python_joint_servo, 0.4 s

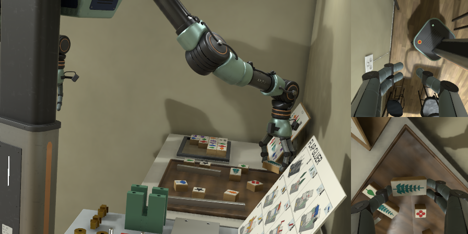R joints 8 42 58 43 -74 87, 403 -581 68, 0 0 -100, -31 -95 0, 68, tips 0 -43 146, 12 41 147, -12 42 147. L joints -36 -3 129 -3 -93 33, 221 228 119, 0 0 -100, -82 -58 0, 25, tips 0 22 145, 12 -21 146, -12 -21 146. Torso joints 894. Base. Camera -1197 -1247 560, 81 54 -21, 57 -82 9
right.servo_j([0.138, 0.731, 1.016, 0.753, -1.296, 1.515])
right.gripper.move(0.068)
right.move_thumb(0.000, -0.043, 0.146)
right.move_index(0.012, 0.041, 0.147)
right.move_middle(-0.012, 0.042, 0.147)
left.servo_j([-0.637, -0.060, 2.255, -0.051, -1.620, 0.575])
left.gripper.move(0.025)
left.move_thumb(0.000, 0.022, 0.145)
left.move_index(0.012, -0.021, 0.146)
left.move_middle(-0.012, -0.021, 0.146)
torso.move(0.894)
base.move(0.000, 0.000, 0.000)

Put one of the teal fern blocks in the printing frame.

right.servo_j([0.101, 0.597, 1.279, 0.596, -1.431, 1.433])
right.gripper.move(0.053)
right.move_thumb(0.000, -0.035, 0.145)
right.move_index(0.012, 0.036, 0.147)
right.move_middle(-0.012, 0.036, 0.146)
left.gripper.move(0.026)
left.move_thumb(0.000, 0.023, 0.145)
